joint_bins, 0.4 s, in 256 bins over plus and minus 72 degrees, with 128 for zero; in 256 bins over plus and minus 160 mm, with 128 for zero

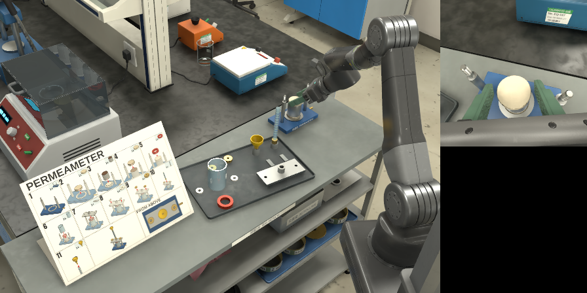R joints -9 48 74 58 38 92, 688 178 100, 41 59 -69, 82 -57 0, 59. Torso joints 478. Base. Camera -779 572 1140, 76 -6 -65, -7 -100 1

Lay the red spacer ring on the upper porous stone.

128 116 142 130 125 127 137 128 128 128 128
